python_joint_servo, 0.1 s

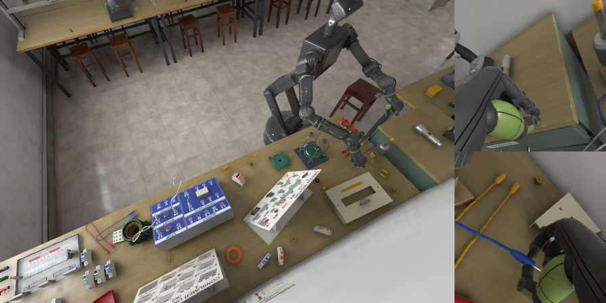R joints 47 41 -39 62 48 -52 11, 638 -379 814, 3 1 -100, 100 -3 3, 0, tips 20 35 106, 21 55 107, 6 45 63, -10 43 56, -22 42 51. L joints 60 3 -54 83 13 -85 51, 604 -34 962, 19 -3 -98, -98 6 -19, 0, tips 14 -38 125, 18 -50 125, 6 -44 73, -10 -40 65, -21 -39 58. Torso joints 413. Base. Camera 534 -1341 2018, -39 33 -86, 70 72 -4
right.servo_j([0.818, 0.708, -0.677, 1.083, 0.835, -0.912, 0.189])
right.gripper.move(0.000)
right.move_thumb(0.020, 0.035, 0.106)
right.move_index(0.021, 0.055, 0.107)
right.move_middle(0.006, 0.045, 0.063)
right.move_ring(-0.010, 0.043, 0.056)
right.move_little(-0.022, 0.042, 0.051)
left.servo_j([1.046, 0.049, -0.947, 1.448, 0.232, -1.487, 0.891])
left.gripper.move(0.000)
left.move_thumb(0.014, -0.038, 0.125)
left.move_index(0.018, -0.050, 0.125)
left.move_middle(0.006, -0.044, 0.073)
left.move_ring(-0.010, -0.040, 0.065)
left.move_little(-0.021, -0.039, 0.058)
torso.move(0.413)
base.move(0.000, 0.000, 0.000)

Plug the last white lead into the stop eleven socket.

right.servo_j([0.823, 0.695, -0.684, 1.082, 0.844, -0.925, 0.170])
right.move_thumb(0.021, 0.045, 0.101)
right.move_index(0.021, 0.046, 0.101)
right.move_middle(0.006, 0.044, 0.063)
right.move_little(-0.021, 0.041, 0.052)
left.servo_j([1.048, 0.047, -0.947, 1.441, 0.232, -1.486, 0.890])
left.move_thumb(0.015, -0.042, 0.124)
left.move_index(0.017, -0.052, 0.125)
base.move(0.000, 0.000, -0.002)
